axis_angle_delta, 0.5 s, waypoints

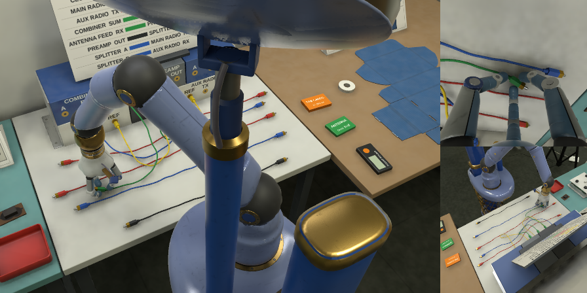R 442 246 18, 0 3 -100, 30 95 3, 22, tips 0 -20 146, 16 10 147, -16 9 147. Base. Camera -390 350 1024, 59 -34 -73, -49 -87 2

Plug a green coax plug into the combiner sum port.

position: -0.1 -0.4 -0.2; rotation: -0.30 -0.48 -0.82 0.7; gripper: 0.0; thumb: 0.0 1.1 -0.4; index: -1.6 -0.9 -0.7; middle: 1.6 -0.9 -0.7
base: 0.0 0.0 0.0
